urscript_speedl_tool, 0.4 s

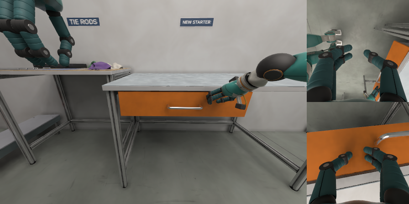R 297 162 465, -14 66 74, -99 -13 -7, 28, tips 0 -22 146, 12 21 147, -12 24 147. L -199 -11 223, 0 100 0, -3 0 100, 27, tips 0 23 145, 12 -22 147, -12 -21 147. Base. Head 0 20. Camera 250, 0 34 94, 100 0 0

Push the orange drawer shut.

speedl(in_tool([0.004, 0.002, -0.003, -0.01, 0.01, 0.00]), a=5) # right
rq_move(202) # right
set_thumb([0.000, 0.000, 0.000]) # right
set_index([0.000, 0.000, 0.000]) # right
set_middle([0.000, -0.003, -0.001]) # right
speedl(in_tool([0.000, 0.000, 0.000, 0.00, 0.00, 0.00]), a=5) # left
rq_move(200) # left
set_thumb([0.000, 0.000, 0.000]) # left
set_index([0.000, 0.000, 0.000]) # left
set_middle([0.000, 0.000, 0.000]) # left
set_base([0.000, 0.000, 0.000])
set_head([0.00, 0.00])
